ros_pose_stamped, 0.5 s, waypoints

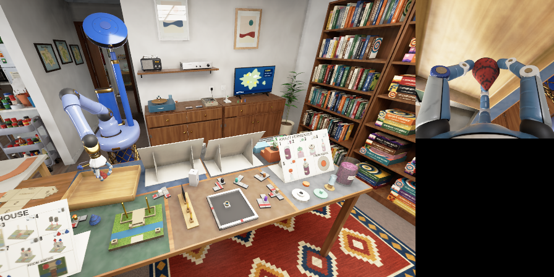R 526 -18 95, -1 -2 -100, -100 6 1, 46, tips 0 -30 147, 29 17 147, -26 15 146. Base. Camera 1546 343 801, -84 28 -47, 32 95 -2
pose: {position: {x: 0.5260, y: -0.0181, z: 0.0951}, orientation: {x: 0.685, y: -0.728, z: 0.004, w: 0.008}}
gripper: {position: 0.0463}
thumb: {thumb_x: 0.0000, thumb_y: -0.0299, thumb_z: 0.1465}
index: {index_x: 0.0292, index_y: 0.0168, index_z: 0.1466}
middle: {middle_x: -0.0258, middle_y: 0.0152, middle_z: 0.1460}
base: {forward: 0.0000, left: 0.0000, turn_left: 0.000}

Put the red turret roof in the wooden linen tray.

pose: {position: {x: 0.5990, y: 0.0413, z: 0.0823}, orientation: {x: 0.436, y: -0.900, z: 0.006, w: 0.014}}
gripper: {position: 0.0313}
thumb: {thumb_x: 0.0000, thumb_y: -0.0194, thumb_z: 0.1431}
index: {index_x: 0.0170, index_y: 0.0081, index_z: 0.1426}
middle: {middle_x: -0.0157, middle_y: 0.0093, middle_z: 0.1420}
base: {forward: 0.0000, left: 0.0001, turn_left: 0.000}
